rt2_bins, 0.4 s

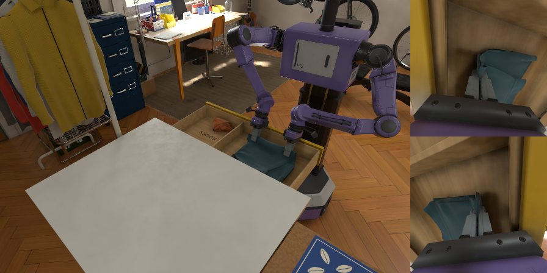R 381 -135 721, 35 0 -94, -94 1 -35, 8. L 383 57 721, 34 0 -94, 94 0 34, 8. Base. Camera 1336 416 1567, -58 -55 -60, -66 75 -5

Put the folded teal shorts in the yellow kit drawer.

0 128 128 128 128 128 128 166 129 128 128 128 128 128 176 128 128 128
